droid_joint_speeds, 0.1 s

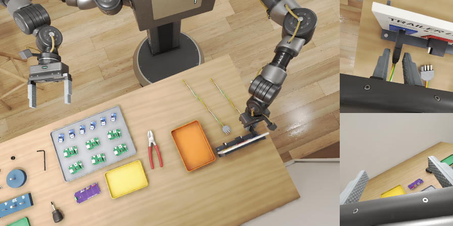R joints 67 114 -45 144 -34 -38 -46, 428 -532 370, 97 -23 -7, -24 -96 -15, 110. L joints 103 14 -112 73 -67 -1 -25, 690 160 62, 34 3 -94, 8 -100 0, 24. Torso joints 620. Camera 723 -227 1099, -19 6 -98, 31 95 0

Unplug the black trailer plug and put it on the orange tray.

[0.00, -0.01, 0.00, -0.01, 0.00, 0.00, -0.01, 0.00, -0.03, -0.02, -0.02, -0.06, 0.03, 0.00, -0.04, 0.78, 0.000]
